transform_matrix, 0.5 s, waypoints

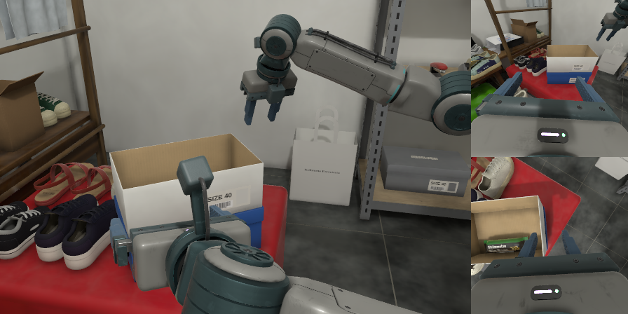R 640 -438 315, 22 -32 -92, -82 -57 0, 50. L 674 65 355, 56 -79 -27, -83 -56 -9, 110. Camera 510 449 638, 19 -88 -43, -98 -21 0
right matrix: 0.530 -0.819 0.222 0.640 -0.754 -0.574 -0.318 -0.438 0.388 0.001 -0.922 0.315; gripper: 0.050
left matrix: 0.076 -0.827 0.557 0.674 -0.271 -0.555 -0.786 0.065 0.960 -0.092 -0.266 0.355; gripper: 0.110

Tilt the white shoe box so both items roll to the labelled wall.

right matrix: 0.531 -0.819 0.218 0.638 -0.756 -0.574 -0.316 -0.437 0.384 0.003 -0.923 0.316
left matrix: 0.075 -0.827 0.558 0.674 -0.271 -0.555 -0.786 0.065 0.960 -0.092 -0.266 0.355
